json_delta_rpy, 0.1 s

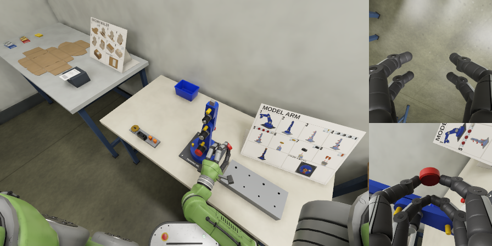R 422 -161 229, 86 -51 5, -18 -40 -90, 25, tips 18 -21 145, 18 20 146, -18 5 145, -18 -4 145. L 185 603 203, 0 -1 -100, -100 0 0, 58, tips 18 37 146, 18 -37 147, -18 -37 147, -18 37 147. Base. Head 0 52. Camera 106 0 798, 61 0 -79, -1 -100 0

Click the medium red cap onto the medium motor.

{"right": {"position": {"x": -3.0, "y": 21.3, "z": 0.7}, "rotation": {"roll": -6.6, "pitch": 6.7, "yaw": -0.9}, "grip": 0.08}}
